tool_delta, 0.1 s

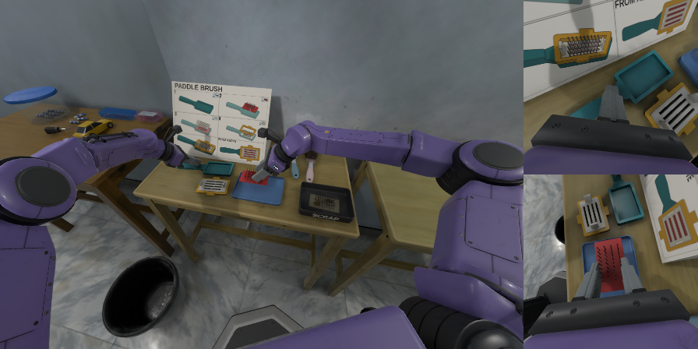R -13 435 431, -60 79 13, 21 -1 98, 37. L -269 479 539, 49 75 44, 65 1 -76, 0. Base. Head -12 46. Camera 511, 0 72 70, 100 0 0

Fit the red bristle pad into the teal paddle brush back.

R541520532499502496490 L488500514498497499500 B500500500
